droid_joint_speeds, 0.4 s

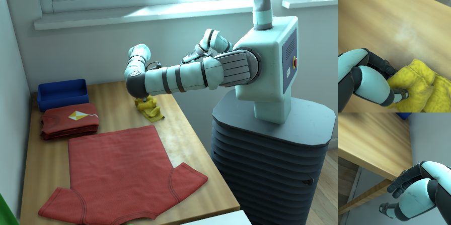R joints 29 37 -21 138 71 -119 73, 421 -153 845, 0 1 -100, 94 35 0, 19, tips 13 24 105, 18 56 105, 4 55 105. L joints 78 39 -64 87 109 -108 41, 505 107 812, -33 49 -81, -46 66 59, 10, tips 13 -27 105, 18 -50 105, 3 -48 106. Torso joints 183. Base. Camera -192 1156 1536, 41 -74 -53, -88 -48 0

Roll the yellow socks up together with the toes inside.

[0.00, 0.00, 0.00, 0.00, 0.00, 0.00, 0.00, 0.76, 0.000, 0.000, 0.000, 0.000, 0.000, 0.000, 0.000, 0.000, 0.000, -0.34, 0.36, 0.36, 0.58, -0.41, 0.52, -0.08, 1.00, 0.000, 0.004, 0.000, 0.000, 0.000, 0.000, 0.000, 0.000, 0.000, 0.000, 0.000, 0.000, 0.000]
